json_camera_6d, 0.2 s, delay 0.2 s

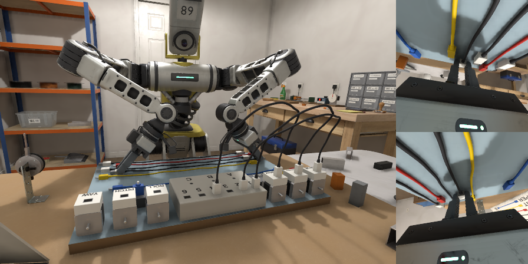R -224 106 612, -63 78 -2, 31 22 -93, 15. L 217 88 757, 59 72 37, -31 -22 92, 15. Base. Camera 285, 3 -97 -22
{"right": {"position": [-0.224, 0.106, 0.612], "rotation": [0.714, 0.591, 0.375, 0.306, 0.219, -0.927], "gripper": 0.015}, "left": {"position": [0.217, 0.088, 0.757], "rotation": [-0.746, 0.659, -0.097, -0.312, -0.217, 0.925], "gripper": 0.015}, "base": [0.000, 0.000, 0.000]}

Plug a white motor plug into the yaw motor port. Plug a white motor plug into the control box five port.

{"right": {"position": [-0.223, 0.095, 0.610], "rotation": [0.738, 0.581, 0.343, 0.282, 0.197, -0.939], "gripper": 0.000}, "left": {"position": [0.216, 0.076, 0.754], "rotation": [-0.748, 0.646, -0.151, -0.346, -0.186, 0.920], "gripper": 0.000}, "base": [0.000, 0.000, 0.000]}
